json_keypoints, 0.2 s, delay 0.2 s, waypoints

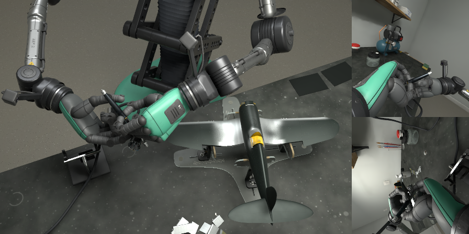R 611 144 178, -34 88 33, 57 47 -67, 39, tips 15 9 124, 15 83 125, 6 44 74, -10 40 66, -21 39 60. L 612 135 174, 16 -87 -47, -98 -9 -16, 0, tips 17 -36 106, 19 -55 107, 6 -45 63, -10 -43 56, -22 -42 51. Camera 924 389 748, -52 -22 -83, -39 92 0
{"right": {"points": [651.4, 38.1, 138.6, 593.7, 130.0, 197.7, 627.4, 157.7, 158.1], "thumb": [14.8, 9.3, 124.4], "index": [14.9, 82.9, 125.2], "middle": [6.1, 43.6, 74.0], "ring": [-9.9, 40.3, 65.9], "little": [-21.3, 39.0, 59.6]}, "left": {"points": [593.4, 239.6, 230.8, 602.5, 134.4, 172.9, 622.2, 136.3, 176.1], "thumb": [17.2, -36.1, 105.7], "index": [18.8, -55.0, 106.8], "middle": [6.2, -45.2, 62.9], "ring": [-10.4, -42.9, 55.7], "little": [-22.2, -42.4, 50.8]}}

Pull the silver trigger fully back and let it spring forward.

{"right": {"points": [648.3, 45.8, 143.8, 590.4, 137.5, 203.2, 624.5, 165.6, 163.1], "thumb": [14.8, 9.2, 124.4], "index": [14.9, 84.5, 125.2], "middle": [5.9, 43.6, 73.2], "little": [-20.8, 39.5, 59.4]}, "left": {"points": [592.9, 239.4, 231.1, 601.9, 134.2, 173.3, 621.6, 136.0, 176.5], "thumb": [21.3, -55.4, 94.4], "index": [23.3, -36.4, 93.7], "middle": [6.2, -44.5, 62.6], "ring": [-10.5, -43.3, 55.7], "little": [-21.7, -41.9, 51.1]}}
